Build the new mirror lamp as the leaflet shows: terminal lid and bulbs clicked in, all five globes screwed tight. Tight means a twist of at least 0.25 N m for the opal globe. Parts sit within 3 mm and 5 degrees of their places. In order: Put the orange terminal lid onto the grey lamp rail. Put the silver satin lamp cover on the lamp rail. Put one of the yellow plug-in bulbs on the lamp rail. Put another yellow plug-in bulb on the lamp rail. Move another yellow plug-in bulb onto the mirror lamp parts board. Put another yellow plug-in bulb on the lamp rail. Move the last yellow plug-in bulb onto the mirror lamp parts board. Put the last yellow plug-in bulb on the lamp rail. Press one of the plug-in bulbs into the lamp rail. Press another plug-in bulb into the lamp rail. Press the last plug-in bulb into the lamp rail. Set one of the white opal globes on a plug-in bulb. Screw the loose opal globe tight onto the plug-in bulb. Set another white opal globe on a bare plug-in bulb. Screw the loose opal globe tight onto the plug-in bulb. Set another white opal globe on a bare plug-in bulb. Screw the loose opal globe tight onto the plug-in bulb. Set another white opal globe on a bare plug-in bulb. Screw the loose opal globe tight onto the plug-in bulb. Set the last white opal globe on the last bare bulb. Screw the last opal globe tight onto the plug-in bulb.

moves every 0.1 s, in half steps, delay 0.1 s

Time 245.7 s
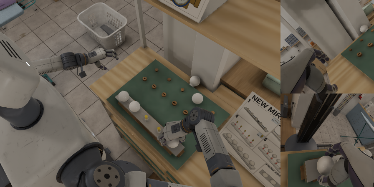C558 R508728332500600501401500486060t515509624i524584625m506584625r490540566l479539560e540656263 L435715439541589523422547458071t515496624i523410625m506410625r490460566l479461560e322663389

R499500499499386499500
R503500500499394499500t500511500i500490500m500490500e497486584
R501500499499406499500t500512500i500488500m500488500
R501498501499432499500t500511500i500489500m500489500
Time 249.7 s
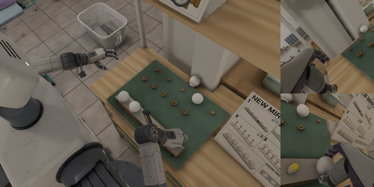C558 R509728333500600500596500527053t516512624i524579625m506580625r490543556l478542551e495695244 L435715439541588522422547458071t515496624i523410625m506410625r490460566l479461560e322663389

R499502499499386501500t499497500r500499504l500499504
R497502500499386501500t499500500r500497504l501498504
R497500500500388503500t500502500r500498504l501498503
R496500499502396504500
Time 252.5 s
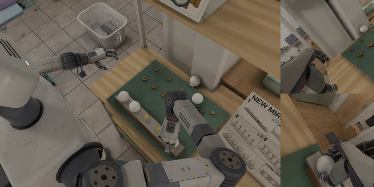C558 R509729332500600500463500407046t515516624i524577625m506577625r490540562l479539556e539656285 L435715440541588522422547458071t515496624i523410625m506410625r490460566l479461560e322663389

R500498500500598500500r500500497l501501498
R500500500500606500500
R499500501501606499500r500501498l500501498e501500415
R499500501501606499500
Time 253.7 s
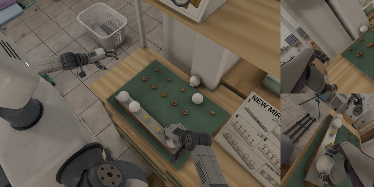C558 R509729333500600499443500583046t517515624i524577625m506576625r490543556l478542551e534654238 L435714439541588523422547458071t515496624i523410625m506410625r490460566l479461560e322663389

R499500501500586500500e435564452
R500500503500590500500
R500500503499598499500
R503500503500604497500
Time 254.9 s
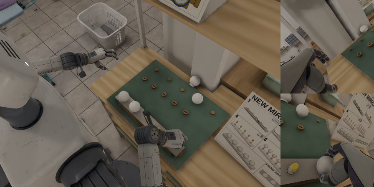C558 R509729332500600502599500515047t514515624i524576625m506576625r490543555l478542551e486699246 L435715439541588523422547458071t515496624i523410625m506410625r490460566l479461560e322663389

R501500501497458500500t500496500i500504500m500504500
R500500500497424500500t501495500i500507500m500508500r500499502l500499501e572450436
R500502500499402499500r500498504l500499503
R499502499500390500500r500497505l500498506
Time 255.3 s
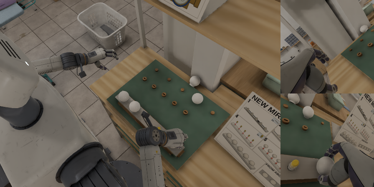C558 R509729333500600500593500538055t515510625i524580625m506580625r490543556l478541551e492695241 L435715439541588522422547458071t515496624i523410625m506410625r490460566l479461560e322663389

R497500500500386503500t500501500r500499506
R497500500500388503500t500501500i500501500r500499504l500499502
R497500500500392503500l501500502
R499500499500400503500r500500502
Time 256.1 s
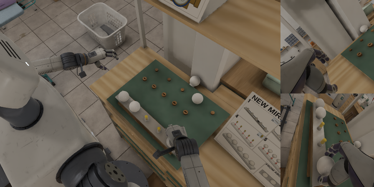C558 R509729333501600499470501595060t515509625i524584625m506584625r490540565l479539558e527660232 L435714439541588523422547458071t515496624i523410625m506410625r490460566l479461560e322663389

R497500500500408503500
R497500500499400501500
R497500500499390501500
R499500501499384501500
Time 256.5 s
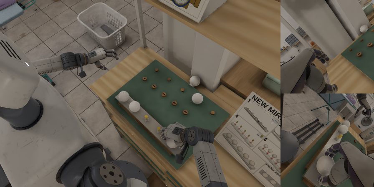C558 R509729333501600500417501556060t515509625i524584625m506584625r490540566l479539559e533660243 L435714439541588523422547458071t515496624i523410625m506410625r490460566l479461560e322663389

R500498500499384501500e516510604
R499498499499384501500
R499498499497384500500e512490606
R499500499497382500500
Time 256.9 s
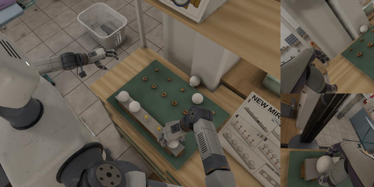C558 R509729332500600502403501477060t515509625i524584625m506584625r490540566l479539559e536662263 L435715439541589523422547458071t515496624i523410625m506410625r490460566l479461560e322663389

R501498499497384500500t500504500i500495500m500495500
R500498500497398500500t500511500i500488500m500488500e504480576
R503498500499418499500t500511500i500488500m500488500e509466562
R503498500499450499500t500500499i500501500m500501500
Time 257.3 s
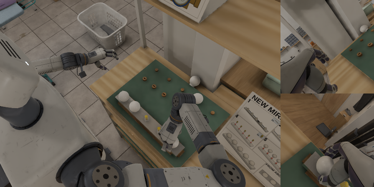C558 R508729332499600501449500414052t515512625i524579625m506580625r490540566l479539559e538659281 L435715439541588523422547458071t515496624i523410625m506410625r490460566l479461560e322663389

Rt500504499i500500499m500501499r500500499
Rt501511498i499497499m500498498r500500497l500500497
Rt501515498i499494499m500494498l501500497
R499500499500502500500m500495499r500500497
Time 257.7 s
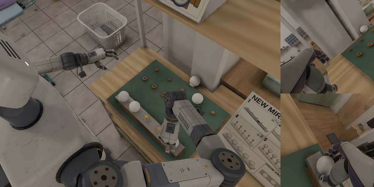C558 R509729332500600500469500405049t515514624i524578625m506578625r490540565l479539559e538657286 L435715439541588523422547458071t515496624i523410625m506410625r490460566l479461560e322663389

R499500499500524500500t501516498i500491499m500492499r500500497l501501498
R499500499500554500500l500500498
R499500499500582500500r500500497l500500498
R500500500500598500500t502516498r500500497l500500498e505504437
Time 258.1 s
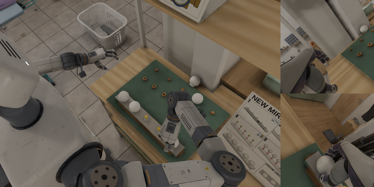C558 R509729332500600500458500409046t515516624i524577625m506577625r490540562l479540556e538657283 L435715439541588522422547458071t515496624i523410625m506410625r490460566l479461560e322663389

R500500500500604500500l500501498
R499500501500606500500r500501497l500501498
R499500501500606500500
R499500501503606500500e494492405
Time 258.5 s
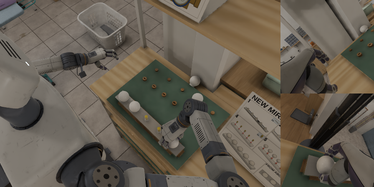C558 R508729332500600499406500467046t515515624i525576625m506576625r490540558l479540553e539659268 L435715439541588522422547458071t515496624i523410625m506410625r490460566l479461560e322663389

R500500500503608500500i498492499r499501499l500501499
R501500501500606500500
R501500501500604500500
R501500501501600499500r500502499
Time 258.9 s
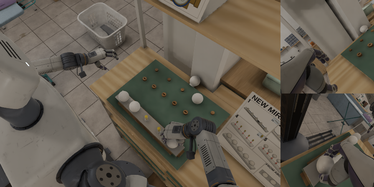C558 R509729333500600499410500543046t515515624i524577625m506576625r490542557l478541551e537657249 L435714439541588522422547458071t515496624i523410625m506410625r490460566l479461560e322663389

R500502503501598499500e474498433
R500500503503592500500e457526440
R499500501503586500500e441552443
R499500501500586500500e430566455
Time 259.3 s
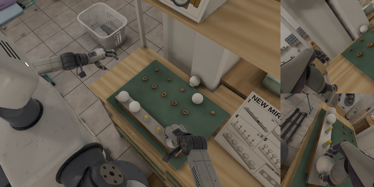C558 R509729333500600499452501588046t515515624i524576625m506576625r490543556l478542551e531657234 L435714439541588523422547458071t515496624i523410625m506410625r490460566l479461560e322663389

R500502503499592499500
R501500501499600499500
R501500501501606499500
R501500501500608497500
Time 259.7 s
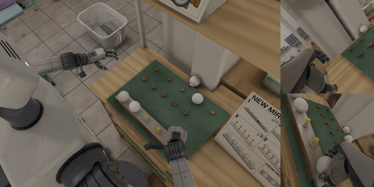C558 R509729333499600500524501597046t514515624i524576625m506576625r490543556l478542551e516671228 L435714439541588523422547458071t515496624i523410625m506410625r490460566l479461560e322663389

R501500501499608499500
R501500501499610499500
R503500500499600499500
R500500500499586499500
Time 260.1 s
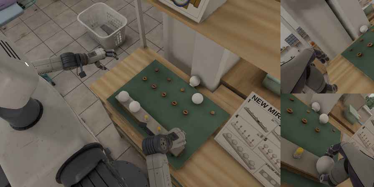C558 R509729332499600501585500552046t515514624i524576625m506576625r490543556l478542551e494692236 L435714439541588523422547458071t515496624i523410625m506410625r490460566l479461560e322663389

R500500500496560499500t501509499i500497499m500497499e449538565
R500500500497532500500t501500500i500501500m500499500
R501500501497496500500t500498500i500502500m500502500
R500500500497456500500t501496500i500504500m500504500
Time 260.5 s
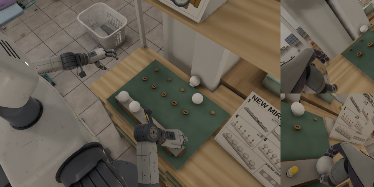C558 R509729332500600501599500510048t514513624i524576625m506576625r490543556l478542551e482700248 L435715439541588522422547458071t515496624i523410625m506410625r490460566l479461560e322663389

R499500501499424499500t500495500i500507500m500509500r500499502l500499501
R500502500500404500500r500500504l500500503e595428419
R499502501500392503500t500499500m500504500r500499504l500499503
R497502500500390503500r500498507l501498506
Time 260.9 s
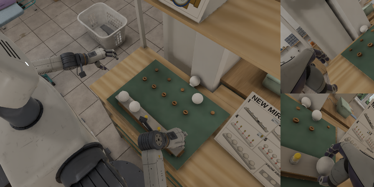C558 R509729333501600500584499555060t514508624i524583625m506584625r490543558l478541552e495692236 L435714439541588523422547458071t515496624i523410625m506410625r490460566l479461560e322663389

R497500500500390503500
R497500500499392501500r500500503l500500503
R499500499500398503500r500500502l500500502
R501500499500406503500
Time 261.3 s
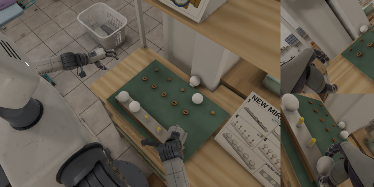C558 R509729333501600499520501598060t515509624i524584625m506584625r490541564l479539558e516672228 L435714439541588523422547458071t515496624i523410625m506410625r490460566l479461560e322663389

R503500500501412501500
R500500500501414501500r500499501
R500500500500412503500
R499498501500408503500
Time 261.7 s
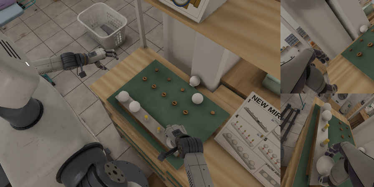C558 R509729333501600500456501590060t515509624i524584625m506584625r490541565l478539559e528661233 L435714439541588523422547458071t515496624i523410625m506410625r490460566l479461560e322663389

R497498500500398503500
R497500500499392501500e524514587
R497500500499388501500
R497498500499386501500
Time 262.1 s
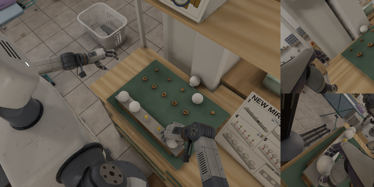C558 R509729332501600501408501540060t515509624i524584625m506584625r490540566l478539559e533662247 L435714439541588523422547458071t515496624i523410625m506410625r490460566l479461560e322663389

R499498499499386501500
R500498500497392500500t500510500i500490500m500491500e513492598
R500498500497408500500t500512500i500488500m500488500
R500498500497432500500t500512500i500489500m500489500
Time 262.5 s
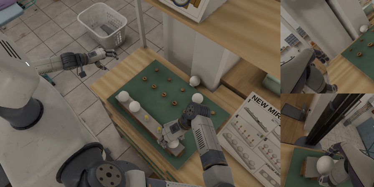C558 R508729332500600501407501462057t515510624i524582625m506583625r490540566l478539559e536663267 L435715439541588523422547458071t515496624i523410625m506410625r490460566l479461560e322663389

R499500499497464500500t500501500i500501500m500502500
Rt500508499i499499500m500501499r500501498l501500498
Rt500515498i499496499m500498498r500500497
R499500499499498501500m500495498l501500497
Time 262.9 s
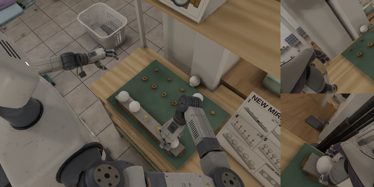C558 R509729332500600500423500436049t515513625i524577626m506577626r490540566l478539559e537663274 L435715439541588523422547458071t515496624i523410625m506410625r490460566l479461560e322663389

Rt500517497i500491498m500491498r500500497
Rr500500497l501500498
R497498500500510500500i499491499m500492499r500500497l500500498
R499498501500536500500i499492499r500500497l500500498
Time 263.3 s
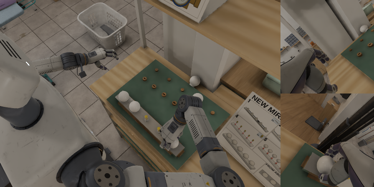C558 R509729332500600500424500435046t515515624i524576625m506577625r490540562l479539556e537663275 L435715439541588523422547458071t515496624i523410625m506410625r490460566l479461560e322663389

R499498501500564500500l500500498e502498453
R499500501500586500500r500501497l500501498
R499498501501600499500
R499498501501604499500
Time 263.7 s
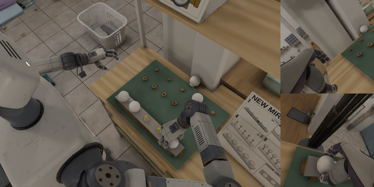C558 R508729332500600499404500471046t515515624i524576625m506577625r491540559l479540553e537663266 L435714439541588522422547458071t515496624i523410625m506410625r490460566l479461560e322663389

R500500503503604500500r499501498l500501499
R500500503501606501500e487480410
R500498503500604500500
R500498503500600500500t501517497r500502499l500501499
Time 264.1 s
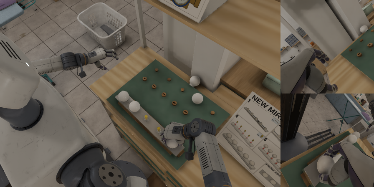C558 R509729332500600500411500546046t515515624i524576625m506577625r490541557l478541552e534661247 L435714439541588523422547458071t515496624i523410625m506410625r490460566l479461560e322663389

R500498503501596499500e464506432
R500498503503592500500e444536436
R501498501501592499500e435552447
R501498501500590500500
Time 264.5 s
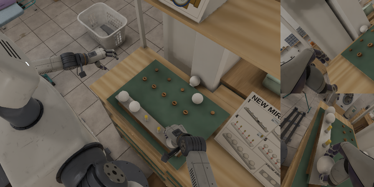C558 R509729333500600500462500592046t515515624i524576625m506576625r490543556l478542551e527662232 L435714439541588523422547458071t515496624i523410625m506410625r490460566l479461560e322663389

R503498503500590500500
R503498503500584497500
R504498501500574497500
R504498501499546499500
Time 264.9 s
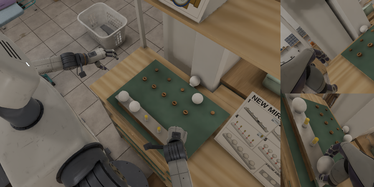C558 R509729333499600500524500597046t514515624i524576625m506577625r490543556l478542551e513674227 L435714439541588522422547458071t515496624i523410625m506410625r490460566l479461560e322663389

R503498500499520499500t502517497
hold
hold
R501498501499508499500
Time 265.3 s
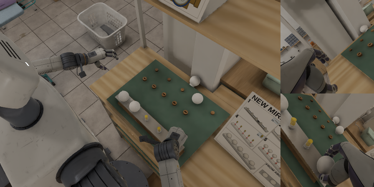C558 R509729333500600500544500590046t515515624i524576625m506576625r490543556l478542551e507679227 L435715439541588523422547458071t515496624i523410625m506410625r490460566l479461560e322663389

R501498501500520500500t502527495i498488498m500489497r500500501
R501498501500534500500t503535491i498484497m500485495
R503498500500542500500t503536490i498483496
R503498500499546499500t503537490i498482497m499483495
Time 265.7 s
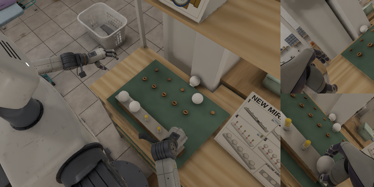C558 R509729333500600500556500583046t516515624i524576625m506576625r490543556l478542551e503683229 L435714439541588523422547458071t515496624i523410625m506410625r490460566l479461560e322663389

R503498500499548499500i498482496r500500499
R503498500499550499500
R503498500499550499500
R501498499499550499500t508537489i497484496
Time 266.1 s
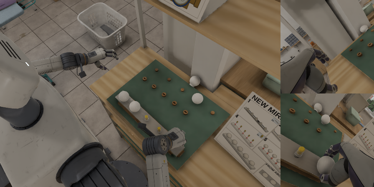C558 R509729333500600500580500560045t512515624i525574625m506576625r490543556l478542551e492692234 L435715439541588523422547458071t515496624i523410625m506410625r490460566l479461560e322663389

R503498497500546500500
R503498497500536500500t512537489
R503498497497526500500t514537489m499482494
R501500499500498500500
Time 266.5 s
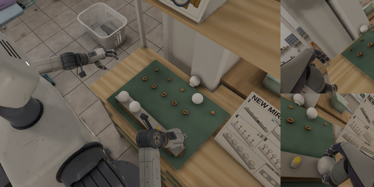C558 R509730333500600501594500534044t507516624i525574625m507577626r490543556l478542551e483698242 L435715440541588522422547458071t515496624i523410625m506410625r490460566l479461560e322663389

Rt517537489
hold
hold
hold
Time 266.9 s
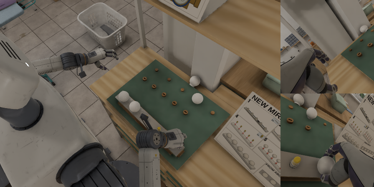C558 R509730333500600502593499536044t511516624i525574625m506576625r490543556l478542551e483698241 L435714439541588523422547458071t515496624i523410625m506410625r490460566l479461560e322663389

Rt513531493i497487498m499486496
Rt505512499i499495499m500494499
Rt500499500i500501500m500501500
Rt499497500i500503500m500503500
Rt500496500i500505500m500505500
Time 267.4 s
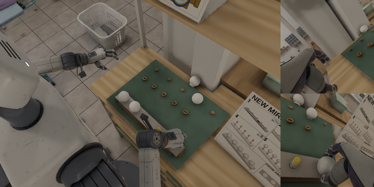C558 R509730333500600502594499535046t511514624i526574625m507577626r490543556l478542551e483698241 L435715439541588523422547458071t515496624i523410625m506410625r490460566l479461560e322663389

Rt502487499i499516500m500515500r500499502l500499501
Rt504488499i499513500m500510500r500498506l501498505
Rt503494500r500499505l500498504
Rr500499503l501498506
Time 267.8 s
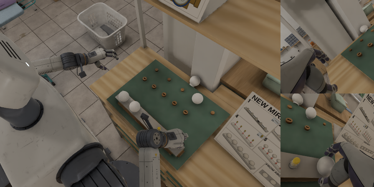C558 R509729333500600501594500534070t512503624i525588626m507589626r490542558l478541552e483698241 L435714439541588523422547458071t515496624i523410625m506410625r490460566l479461560e322663389

Rt501503501i499500500r500498504
Rl501500504
R500496500r500499503l500500502
R500490500r500500502
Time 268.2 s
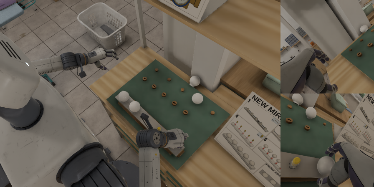C558 R509730333500600501594500534071t514504625i524589625m507589626r490540564l479539558e483698241 L435715439541588523422547458071t515496624i523410625m506410625r490460566l479461560e322663389

R500474500
R500458500500498500500r500501501
R505450510500486497500
R513450525500470492500
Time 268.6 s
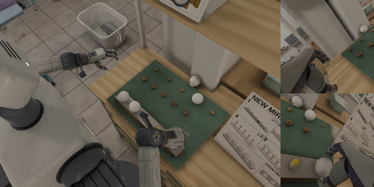C558 R509724333500600501594500535070t515504625i524589625m507589626r490540566l478539559e484699243 L435715439541588523422547458071t515496624i523410625m506410625r490460566l479461560e322663389

R525460544501448484500e571476502
R536474562503428479500e590460493
R548486576503420479500
R552494585503418479500
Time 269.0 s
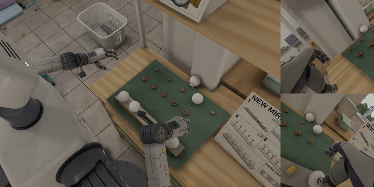C558 R514716342510599503575490565070t515504625i524589625m507589626r490540566l478539559e497694244 L435715439541588523422547458071t515496624i523410625m506410625r490460566l479461560e322663389

R554500592503422479500
R557504595505424480500
R558508593505426480500
R557512589505426480500
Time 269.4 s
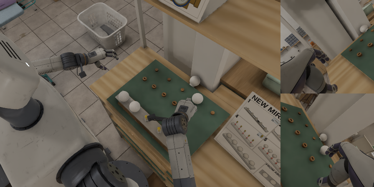C558 R526715361521597513526482595070t515504625i524589625m507589626r490540566l479539559e516684249 L435714439541588523422547458071t515496624i523410625m506410625r490460566l479461560e322663389

R552516580505428480500
R547520567505434483500
R538520553505446486500
R529516540504460490500
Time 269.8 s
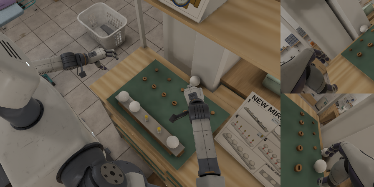C558 R536718378524593527473480594070t515504625i524589625m507589626r490540566l478539559e531671261 L435715439541588523422547458071t515496624i523410625m506410625r490460566l479461560e322663389

R517510523501474493500
R508504510501488496500
hold
hold
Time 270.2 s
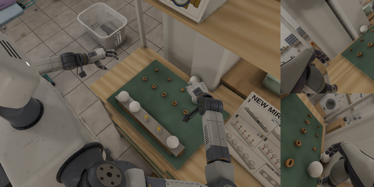C558 R540721384524591533453481586070t515504625i524589625m507589626r490540566l478539559e535666268 L435715439541588523422547458071t515496624i523410625m506410625r490460566l479461560e322663389

R501500501499500501500
R506508508490500508500
R511514515479500514500
R514516521474500517500
